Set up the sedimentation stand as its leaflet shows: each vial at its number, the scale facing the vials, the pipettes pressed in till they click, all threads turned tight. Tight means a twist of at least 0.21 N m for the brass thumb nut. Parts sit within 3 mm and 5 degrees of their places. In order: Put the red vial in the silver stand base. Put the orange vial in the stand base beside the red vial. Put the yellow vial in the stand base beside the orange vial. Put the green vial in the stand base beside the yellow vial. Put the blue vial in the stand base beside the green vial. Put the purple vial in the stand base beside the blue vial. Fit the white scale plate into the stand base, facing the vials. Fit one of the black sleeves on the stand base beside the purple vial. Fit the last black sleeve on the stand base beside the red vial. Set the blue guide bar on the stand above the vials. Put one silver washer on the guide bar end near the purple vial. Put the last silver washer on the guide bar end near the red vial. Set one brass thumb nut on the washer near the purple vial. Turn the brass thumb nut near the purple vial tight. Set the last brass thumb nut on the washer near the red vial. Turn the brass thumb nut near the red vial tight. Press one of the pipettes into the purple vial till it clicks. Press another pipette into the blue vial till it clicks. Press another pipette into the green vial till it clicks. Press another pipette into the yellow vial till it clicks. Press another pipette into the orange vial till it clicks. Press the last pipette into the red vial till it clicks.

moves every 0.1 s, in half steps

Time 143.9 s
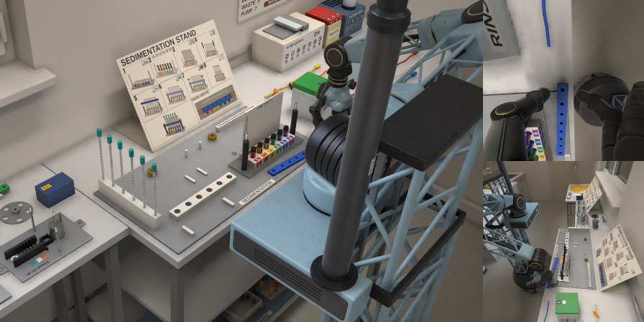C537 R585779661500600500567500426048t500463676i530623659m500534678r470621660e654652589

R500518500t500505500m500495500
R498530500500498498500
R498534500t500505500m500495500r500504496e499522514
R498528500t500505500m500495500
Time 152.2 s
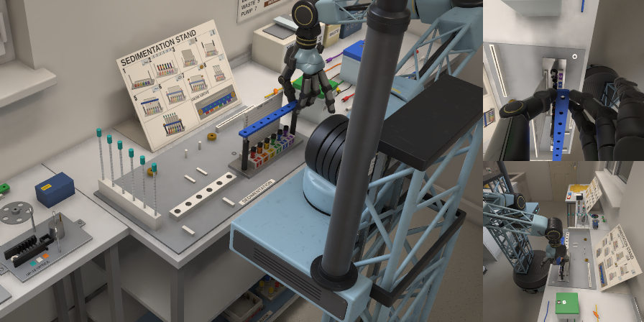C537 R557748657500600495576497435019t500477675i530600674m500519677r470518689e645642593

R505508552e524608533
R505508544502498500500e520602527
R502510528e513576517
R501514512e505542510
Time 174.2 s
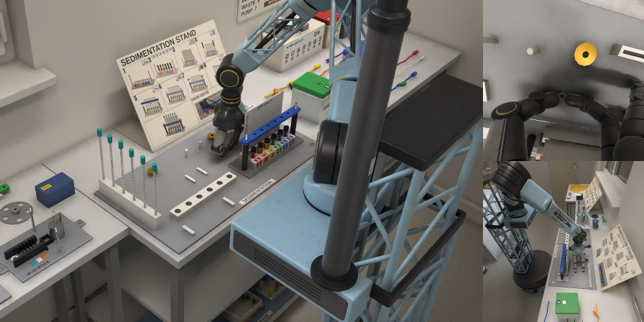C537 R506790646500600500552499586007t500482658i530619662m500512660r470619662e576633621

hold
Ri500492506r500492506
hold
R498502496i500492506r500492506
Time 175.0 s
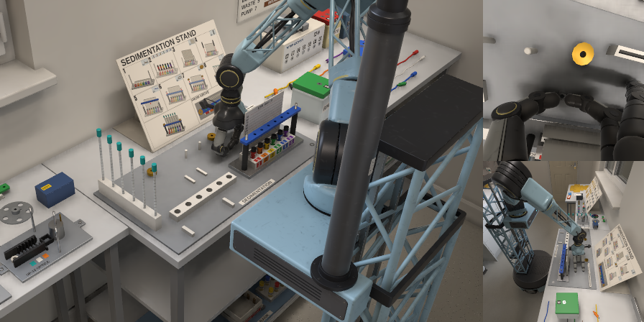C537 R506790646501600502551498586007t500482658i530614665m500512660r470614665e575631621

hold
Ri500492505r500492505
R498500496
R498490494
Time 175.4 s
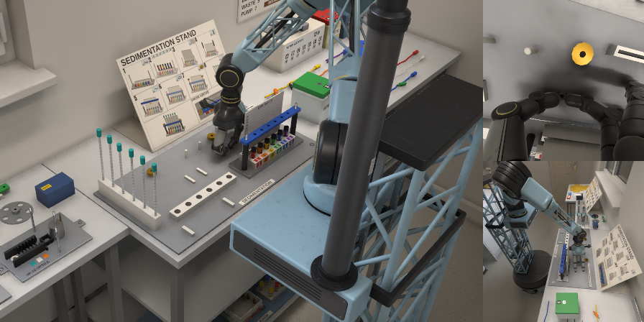C537 R506789646501600502551498586007t500482658i530612667m500512660r470612667e575631621

R498474496i500492505r500492505
R500456498i500492505r500492505
R506430506498494502500i500493504r500493504e537466474
R513406513500488502500e550458465
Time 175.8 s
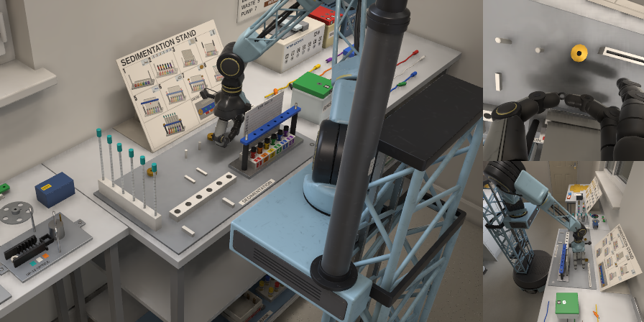C537 R506778646500600501549499587007t500482658i530602673m500512660r470602673e578626617

R523394521498480500500e560454458
R532392528498472500500e564460456
R538400534498466500500e566470460
R546412537500462500500e566480466
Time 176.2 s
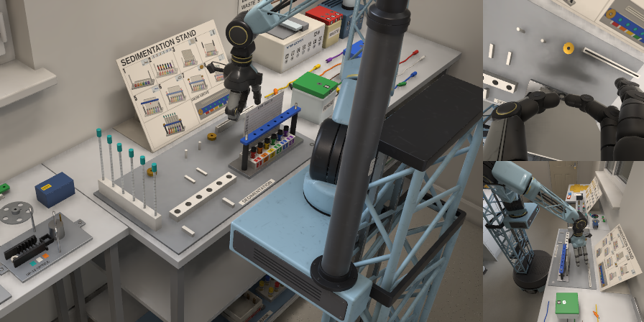C537 R513757652500600501531499595007t500482658i530601674m500512660r470600674e591618608

R548428537500460500500e562490472
R550442533498460500500e559498477
R550452531498460500500e555504479
R552460529500460500500e551506481
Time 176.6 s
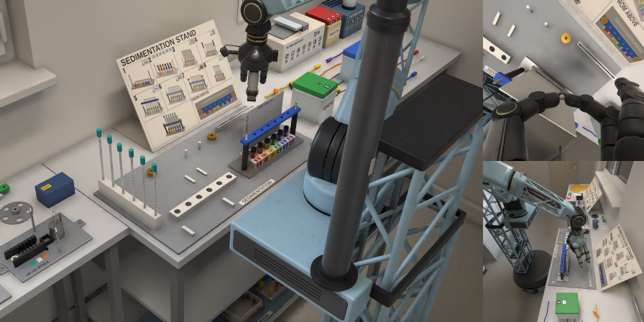C537 R523745659500600500503500600007t500482658i530601674m500512660r470600674e603616603

R554468525500460500500e551508483
R555474521500460498500e549510485
R555482519500460498500
R555488517500460500500
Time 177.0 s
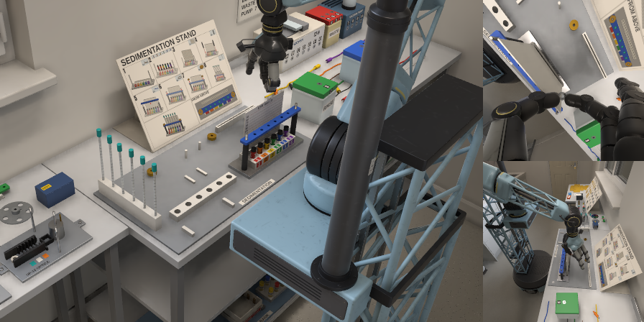C537 R534741663500600500475500597007t500482658i530601674m500512660r470600674e614618600

R557494513500460500500
R559500511500460500500e549520485
R558508507500460500500e549526487
R560516504500462500500e549528487
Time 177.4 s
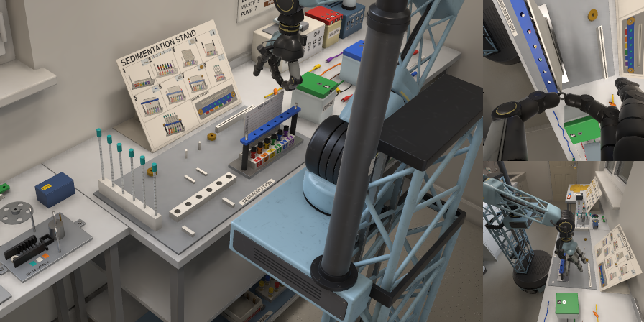C537 R546741665500600500448500586007t500482658i530601674m500512660r470600674e624622597

R556524503500464500500e545528487
R550532499500468498500e540528492
R538540498500476498500
R524540499500486500500
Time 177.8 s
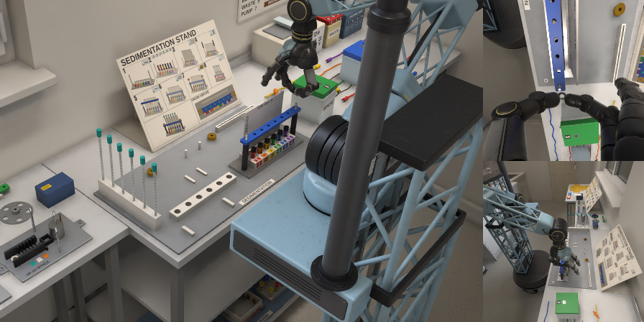C537 R555748665500600500432500573007t500482658i530601674m500512660r470600674e632628595

R510532499502492500500
R504518500
hold
hold
hold
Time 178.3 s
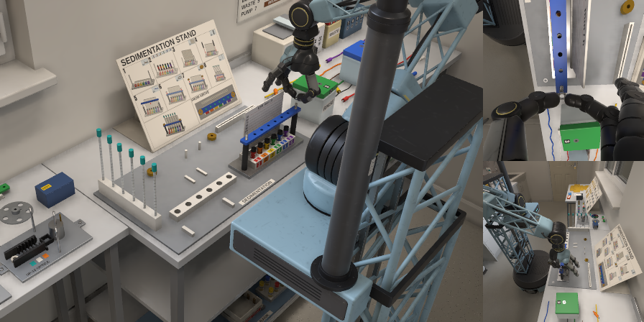C537 R556751665500600501430499572007t500482658i530601674m500512660r470600674e633630596

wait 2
R500504500
R502510498
R502512498
R502512498
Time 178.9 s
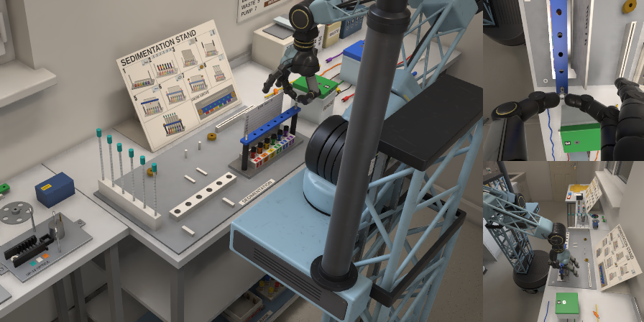C537 R557753665500600501430500572007t500482658i530601674m500512660r470600674e633630596

R500510500e504512506
R498510500
R500508500
R500508500
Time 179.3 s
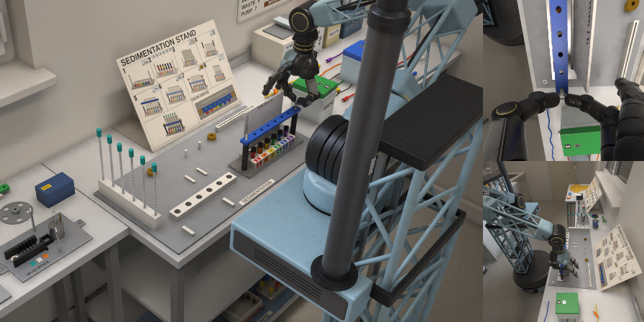C537 R557755665500600501430500572007t500482658i530601674m500512660r470600674e633632597

R500506498
R500508500
R500506500
R500506500
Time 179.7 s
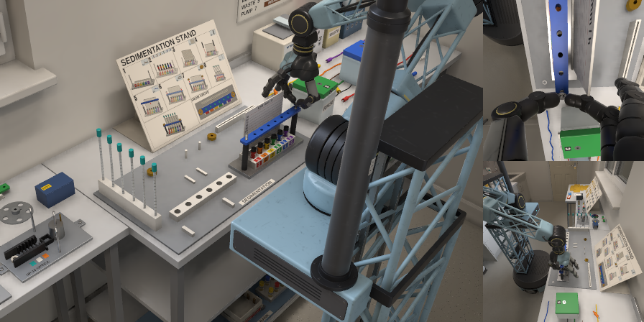C537 R556756665500600501430499572007t500482658i530601674m500512660r470600674e633633597

hold
hold
hold
Rt500503499m500497499
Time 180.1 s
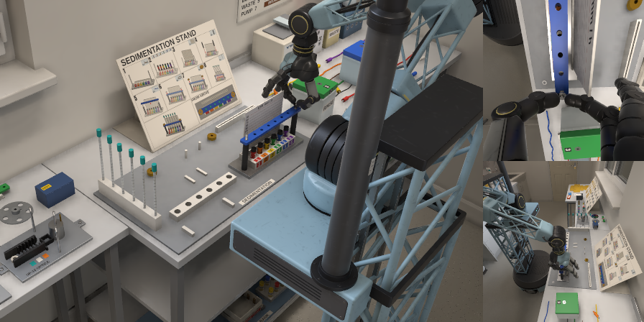C537 R557757665500600501430499572007t500482658i530601674m500512660r470600674e633633598

Rt500501500m500499500
R500500500500498500500t500499500m500501500
hold
R500500500500496500500t500498500m500502500
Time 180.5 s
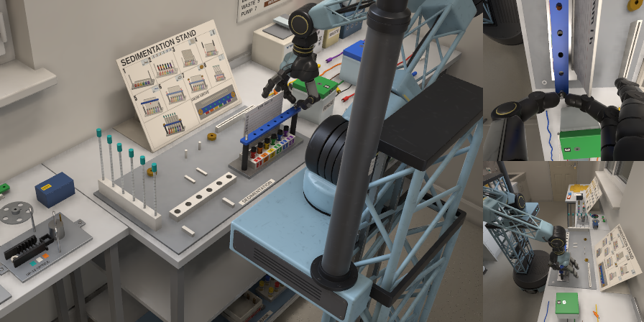C537 R557757665500600501430499571008t500481659i530601674m500513660r470600674e633633598

R500496498t500498500m500502500
R500484498t500496500i500511494m500506500r500511494
R500470500500498500500t500493499i500516490m500509499r500516490
R502456500500492500500i500516489m500509499r500516489e505486484
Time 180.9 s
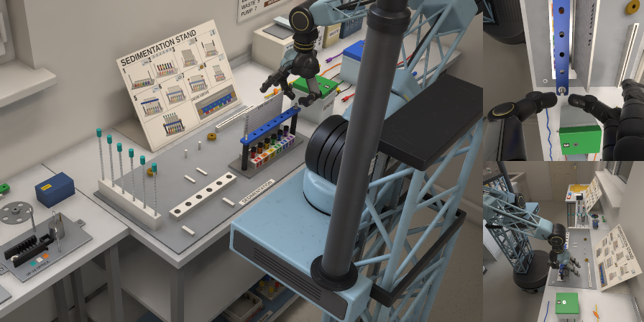C537 R557753665500600501428499569020t500476658i530612667m500520660r470612667e633631596

R504450498500486500500t500497500i500513490m500506500r500513490e511488481
R506452496498476500500t500499500i500509493r500509493
R508458496500468500500i500506495r500506495
R510468497500462500500r500503497
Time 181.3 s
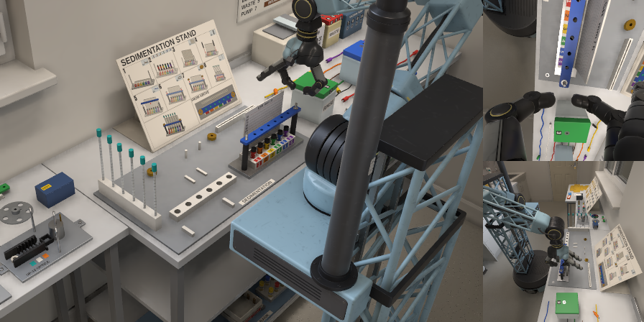C537 R558744664500600501417499555026t500474658i530623658m500524660r470623658e636629592

R512472497500462500500e519506487
R510478497500462500500i500501499e519512491
R512484495500462500500e517512491
R510488495500460500500e516512493
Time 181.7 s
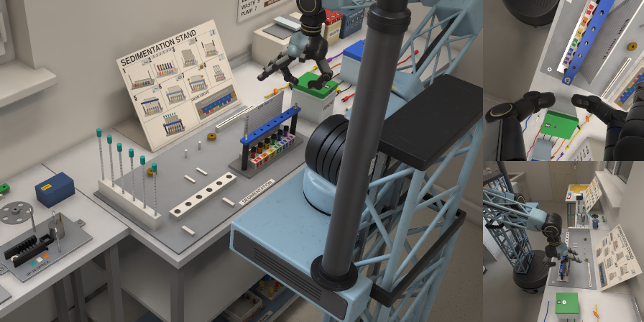C537 R560739664500600501405500530026t500474658i530624657m500524660r470624657e640630590

R512490495500462500500e516512493
R510492495500462500500e516514495
R510496495500462500500e516514495
R510498495500462500500e514516497
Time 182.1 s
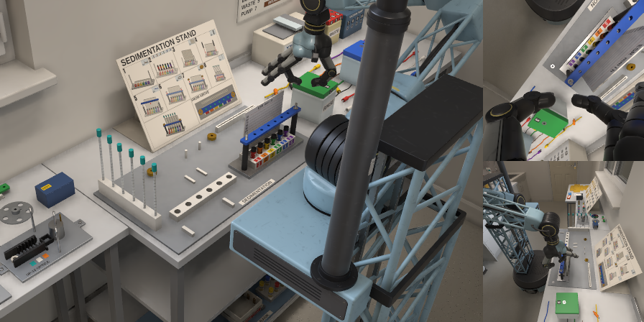C537 R562738663500600501400500503026t500474658i530624657m500524660r470624657e643633588

R510500497500462500500e516518497
R510502495500462498500e516520497
R512506495500462498500
R510508495500462500500
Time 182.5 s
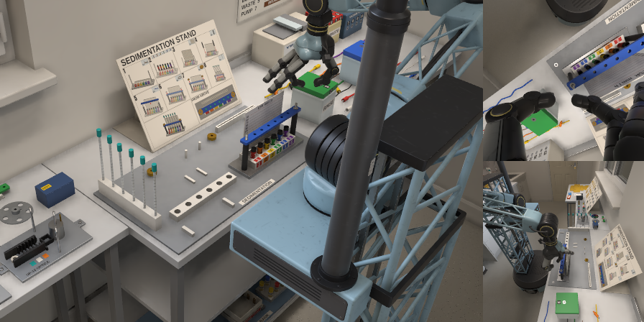C537 R565739662500600501403500476026t500474658i530624657m500524660r470624657e647636587

R510510497500462500500
R512512495500460500500
R512514495500460500500e518526499
R512516495500462500500e520530499
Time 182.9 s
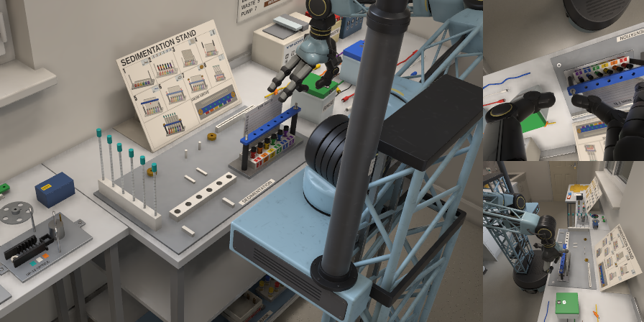C537 R567741661500600500414500450026t500474658i530624657m500524660r470624657e650640587

R510520497500462500500
R510524497500462500500
R510528495500462500500
R512530495500462500500e516528499
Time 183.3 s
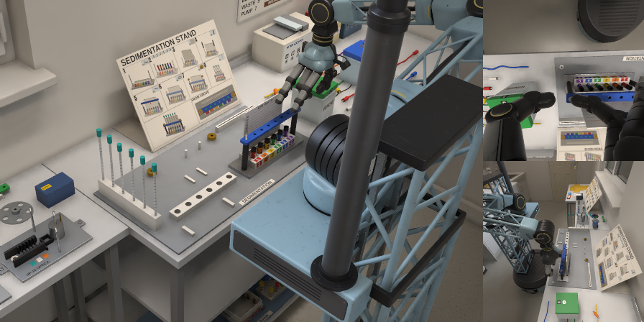C537 R569746661500600500430500428026t500474658i530624657m500524660r470624657e653646587

R510534495500462500500e516534501
R510540495500462500500e516534501
R510544495502462500500e514538503
R510552495502462500500e514540503
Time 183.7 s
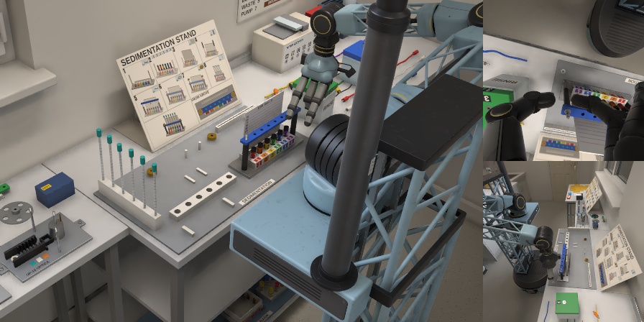C537 R571755660500600500453500412026t500474658i530624657m500524660r470624657e656653587

R510560495500462500500e510542507
R510574497500464500500e511550509
R510584497500466500500e509554512
R508588498500474500500e505552514
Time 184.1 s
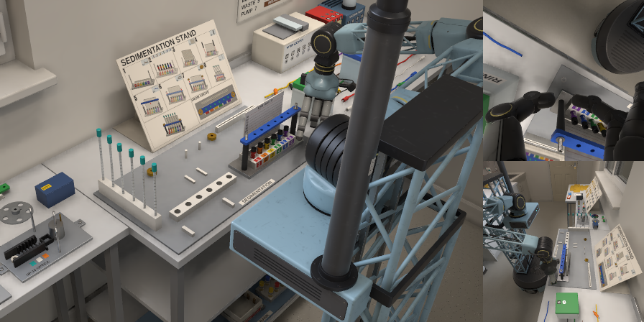C537 R573770659500600500476500403026t500474658i530624657m500524660r470624657e658663589

R504580498502484500500e501546514
R502562498e499538512
R502546498e502528506
R500524500e500516504
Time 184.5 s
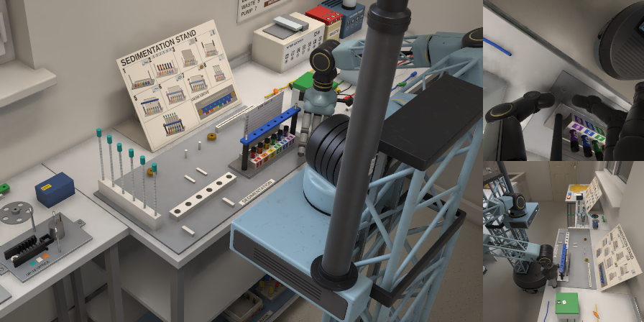C537 R574783659500600501481500402026t500474658i530624657m500524660r470624657e658671592

R500512500500500500500
hold
hold
hold
R496510498
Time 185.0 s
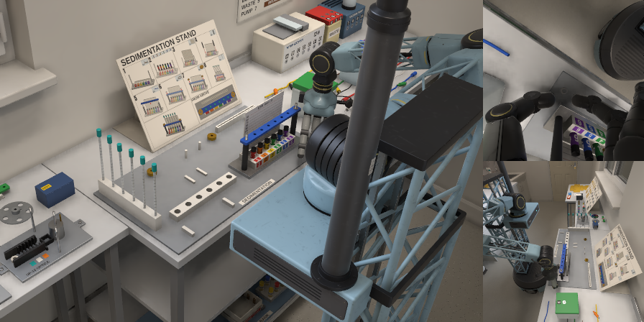C537 R574783659500600501481500402026t500474658i530624657m500524660r470624657e658672592

R494522496
R496530496
R498528498e498520506
R498518498e502518502
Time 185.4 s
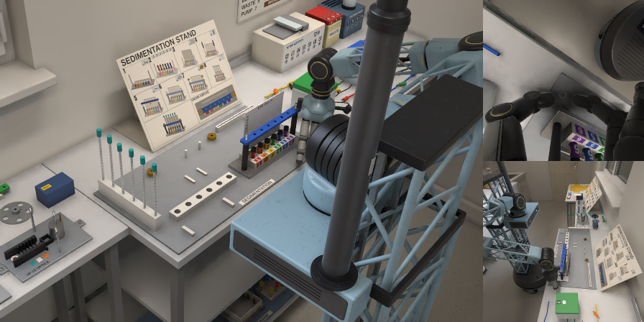C537 R573789658500600500481500402026t500474658i530624657m500524660r470624657e658675593

R498510500
hold
R500500500
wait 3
R500502500
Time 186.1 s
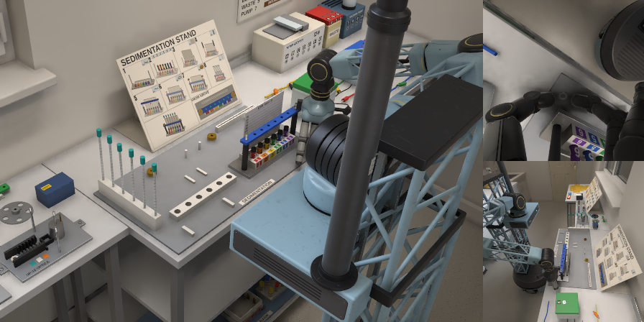C537 R573790659500600501481500402026t500474658i530624657m500524660r470624657e658676593

R500504500
R500506500
R500504500
R500500500
hold
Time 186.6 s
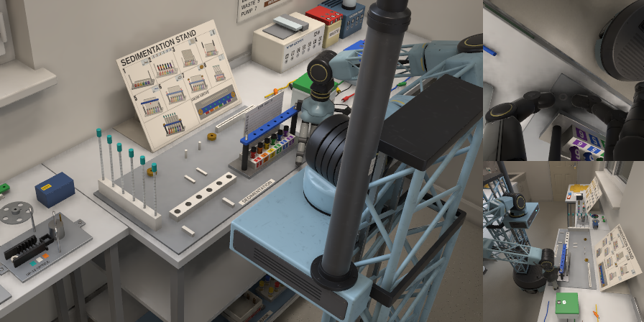C537 R573790659500600501481501402026t500474658i530624657m500524660r470624657e658676594

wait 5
R500500498t500504500m500496500
Rt500505500m500495500
Rm500495500
R500502500t500504500m500495500
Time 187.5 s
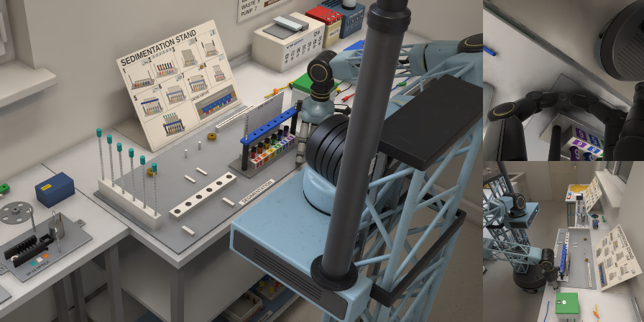C537 R573790658500600501481501402018t500478658i530624657m500519660r470624657e658676593

Rm500495500
Rt500503500m500495500
Rt500504500m500495500
Rt500504500m500495500
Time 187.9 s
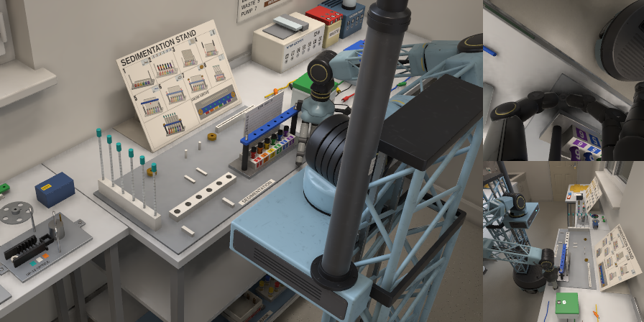C537 R573790659500600501481501402010t500481658i530624657m500514660r470624657e658676593

Rt500504500m500495500
Rt500500499m500499499
Rt500502498i500496504m500496497r500496503
Ri500493506m500495497r500493506
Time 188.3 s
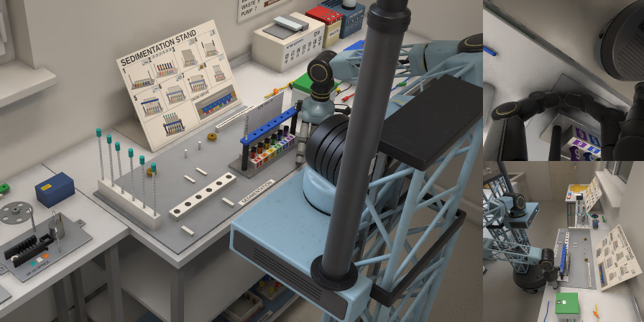C537 R573790659500600501481501402007t500482658i530624658m500512660r470623658e658676593

R500500500t500503499i500493506r500492506
Ri500492506r500492506
Ri500492506r500492506
Ri500492506r500492506
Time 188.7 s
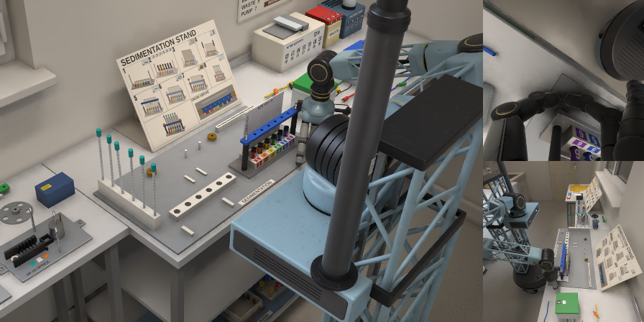C537 R573790658500600500481500402007t500481658i530614665m500512660r470617663e658676593

Ri500492505
Rr500492505
hold
Rt500503498i500495503r500492505
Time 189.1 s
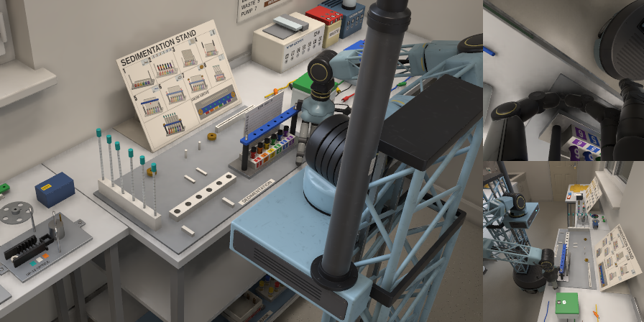C537 R573790658499600500481499402007t500482658i530606671m500512660r470615664e658676593

hold
hold
hold
hold
R500494500
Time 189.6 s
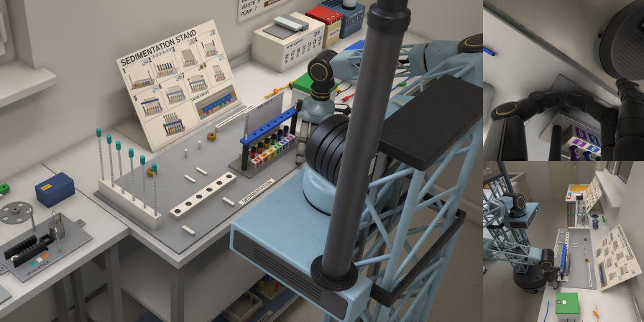C537 R573790658499600499481499402007t500482658i530602673m500512660r470614664e658676593

R500484500
R496474494502504498500
R489466483502508498500i500499500r500495504e500474494
R476454463500518500500r500495503e501468490
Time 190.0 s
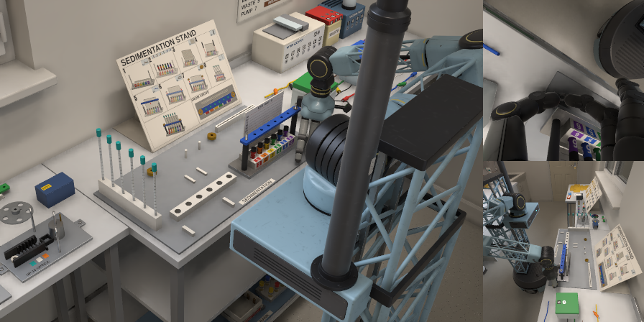C537 R572785657500600500478500402007t500482658i530602673m500512660r470608669e658672593

R465440446500526500500i500498500r500494504e499458488
R452430435500532500500r500494504e493450490
R446430433500536500500e490446493
R440428435498538500500e484446499
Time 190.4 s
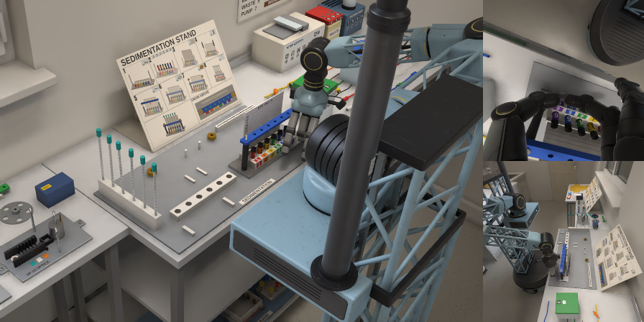C537 R563773645500600501458501409007t500482658i530599674m500512660r470601673e657663590

R438430438498538500500e478446503
R432434442498538500500e471448510
R431436446498538500500e463450516
R427440452498538500500e459452520
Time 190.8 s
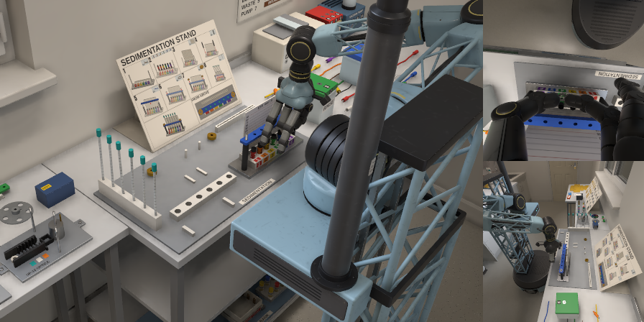C537 R550759633501600501435501424007t500482658i530599673m500512660r470600674e651651592

R425446456498538500500e453454525
R422454461498538502500e446458529
R418460465498538502500e440460534
R418470471498536500500e432466540
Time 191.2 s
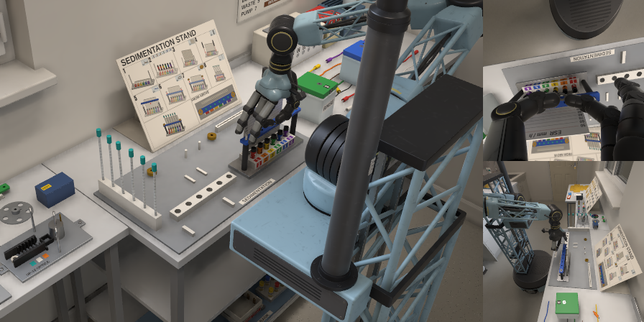C537 R535749624500600501417501444007t500482658i530599673m500512660r470600674e640642597

R418482475498534500500e432474542
R427496482500530500500e438482540
R439510486500526502500e446496537
R461522492500518502500
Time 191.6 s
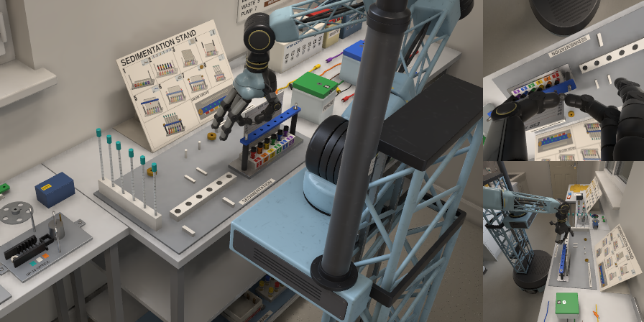C537 R520748620501600501407501464007t500482658i530599673m500512660r470600674e627637605

R480526497
R494520498
R498510500
R500504500500500500500
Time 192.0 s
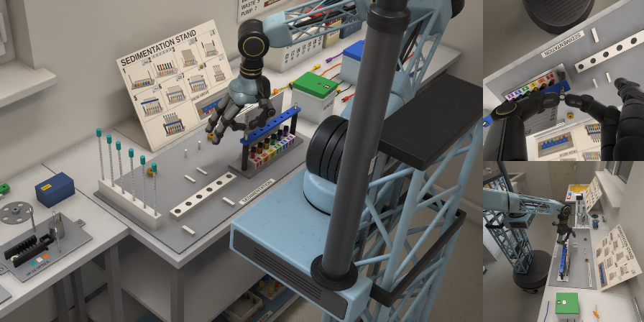C537 R517752620500600501406500467007t500482658i530599673m500512660r470600674e624639608

hold
hold
hold
hold
R500502498
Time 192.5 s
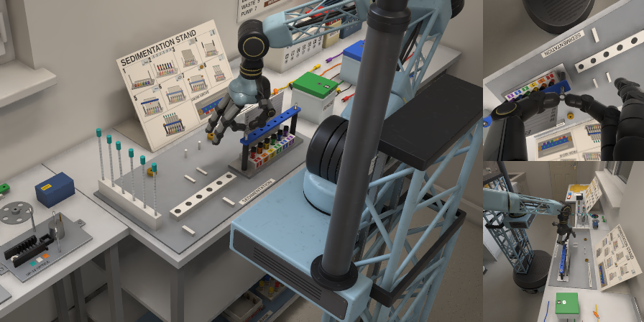C537 R517752620500600501405500467007t500482658i530599673m500512660r470600674e624639608

R500506498
R500510498
R500510500
R500508500
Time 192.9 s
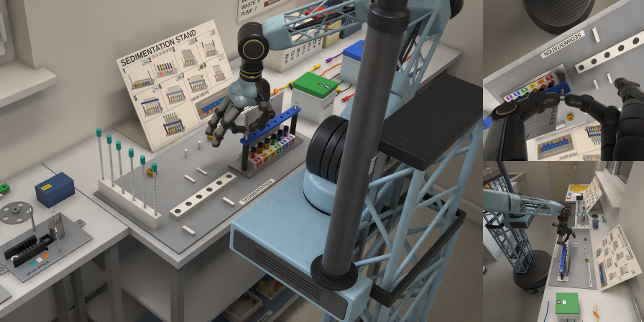C537 R517754620500600501405500467007t500482658i530599673m500512660r470600674e623640609

R500508500
R500508500
R500508500
R500508500
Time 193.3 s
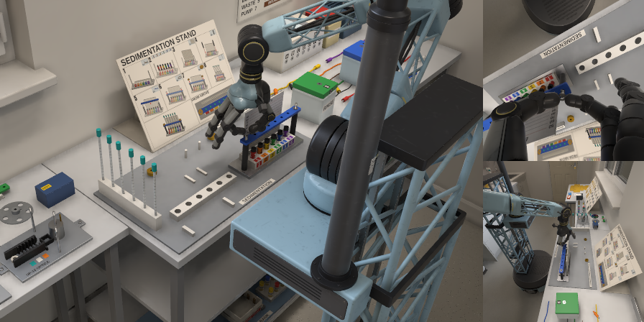C537 R517755620500600501405500467007t500482658i530599673m500512660r470600674e623640610

R500508498e502512504
R498506498
R500506500
hold
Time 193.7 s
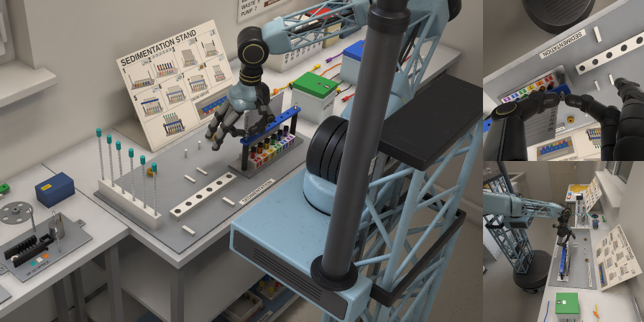C537 R517757620500600501405500467007t500482658i530599673m500512660r470600674e623642610

hold
hold
Rt500502499m500498499
R500500500500498500500t500499500m500499500
Rm500501500
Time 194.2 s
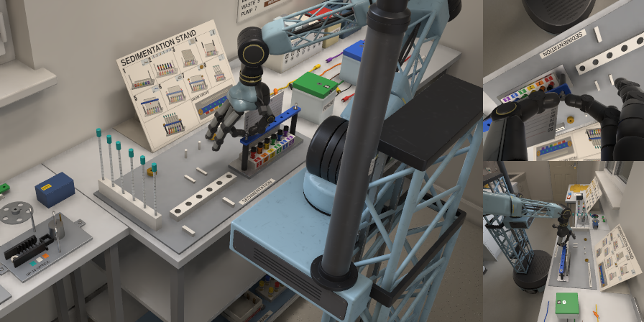C537 R517757620500600501406500467007t500481658i530599673m500512660r470600674e623642610

R500498500500498500500
R500494498t500498500m500502500
R500488498t500497500i500506497m500505500r500506497
R500484500t500494500i500513493m500508500r500515491
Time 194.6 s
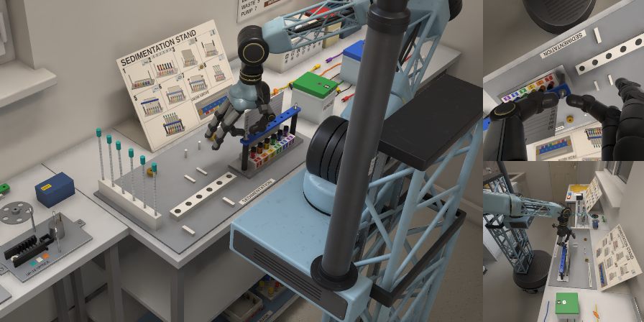C537 R517755619500600501406500466013t500479658i530603672m500516660r470604673e623641610

R500484500t500493500i500515491m500509500r500518488
R500488500t500496500i500514491r500515489
R500494500i500512491r500510492
Ri500509493r500505496
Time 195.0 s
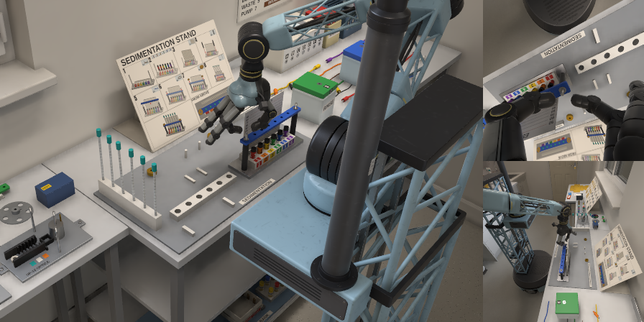C537 R517753620500600501406500466025t500474658i530620661m500523660r470621660e623640609

Ri500506495r500504496
hold
hold
Rm500501500
Rt500493508m500508507
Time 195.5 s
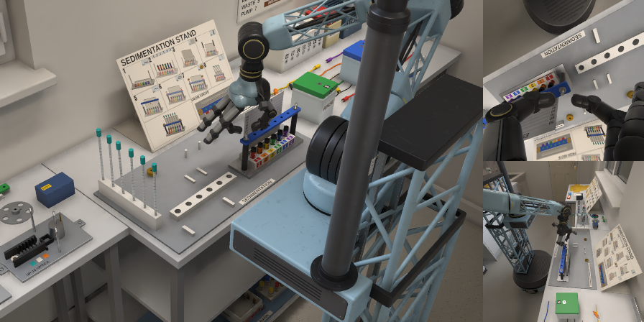C537 R517753620500600501406500466026t500474658i530624657m500523660r470624657e623640609

Rt500473519m500528518
Rt500449520m500551519
Rt500445510m500556509
Rt500462501
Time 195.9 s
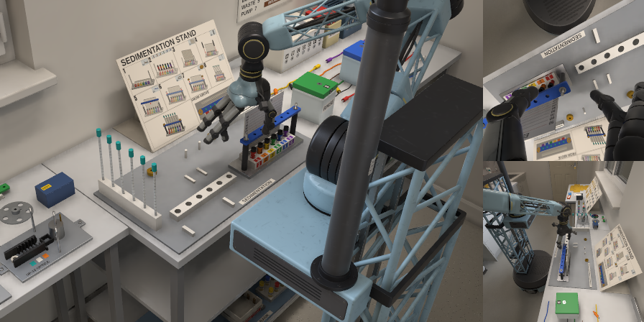C537 R517753620500600501406500466119t500430680i530624657m500573681r470624657e623640609

Rt500481497m500518497
Rt500489497
Rt500494498
R500498500t500499499m500499500
